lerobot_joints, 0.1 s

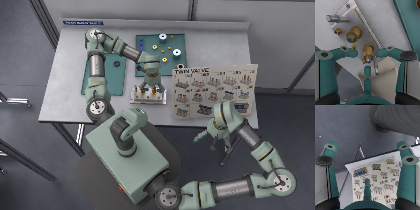R joints 104 37 -77 127 -111 124 140, 356 -141 289, 0 0 -100, 0 100 0, 142, tips 0 -82 147, 71 41 147, -71 41 147. L joints 96 64 -110 126 -124 93 79, 381 310 88, -1 1 -100, 72 69 0, 49, tips 0 32 133, 29 -16 133, -28 -16 133. Torso joints 440. Base. Camera -85 -329 1436, 28 36 -89, 77 -64 -2
{"right_j1.pos": 104.5, "right_j2.pos": 37.3, "right_j3.pos": -77.1, "right_j4.pos": 126.9, "right_j5.pos": -110.9, "right_j6.pos": 124.1, "right_j7.pos": 139.6, "right_grip.pos": 100, "right_thumb_x.pos": 0.0, "right_thumb_y.pos": -81.8, "right_thumb_z.pos": 146.7, "right_index_x.pos": 70.7, "right_index_y.pos": 40.8, "right_index_z.pos": 146.7, "right_middle_x.pos": -70.7, "right_middle_y.pos": 40.8, "right_middle_z.pos": 146.7, "left_j1.pos": 95.7, "left_j2.pos": 63.7, "left_j3.pos": -109.6, "left_j4.pos": 126.0, "left_j5.pos": -124.4, "left_j6.pos": 92.7, "left_j7.pos": 78.6, "left_grip.pos": 34, "left_thumb_x.pos": 0.0, "left_thumb_y.pos": 32.0, "left_thumb_z.pos": 133.4, "left_index_x.pos": 28.5, "left_index_y.pos": -16.3, "left_index_z.pos": 132.7, "left_middle_x.pos": -27.7, "left_middle_y.pos": -15.8, "left_middle_z.pos": 133.1, "t1.pos": 439.8, "forward.pos": 0.0, "left.pos": 0.0, "turn_left.pos": 0.0}

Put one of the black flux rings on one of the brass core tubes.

{"right_j1.pos": 104.5, "right_j2.pos": 37.2, "right_j3.pos": -77.1, "right_j4.pos": 127.0, "right_j5.pos": -110.8, "right_j6.pos": 124.1, "right_j7.pos": 139.8, "right_grip.pos": 100, "right_thumb_x.pos": 0.0, "right_thumb_y.pos": -81.8, "right_thumb_z.pos": 146.7, "right_index_x.pos": 70.7, "right_index_y.pos": 40.8, "right_index_z.pos": 146.8, "right_middle_x.pos": -70.7, "right_middle_y.pos": 40.8, "right_middle_z.pos": 146.8, "left_j1.pos": 102.5, "left_j2.pos": 72.1, "left_j3.pos": -109.6, "left_j4.pos": 128.6, "left_j5.pos": -122.4, "left_j6.pos": 99.1, "left_j7.pos": 69.7, "left_grip.pos": 34, "left_thumb_x.pos": 0.0, "left_thumb_y.pos": 31.9, "left_thumb_z.pos": 133.4, "left_index_x.pos": 28.6, "left_index_y.pos": -16.5, "left_index_z.pos": 132.6, "left_middle_x.pos": -27.8, "left_middle_y.pos": -15.6, "left_middle_z.pos": 132.5, "t1.pos": 439.9, "forward.pos": 0.0, "left.pos": 0.0, "turn_left.pos": 0.0}
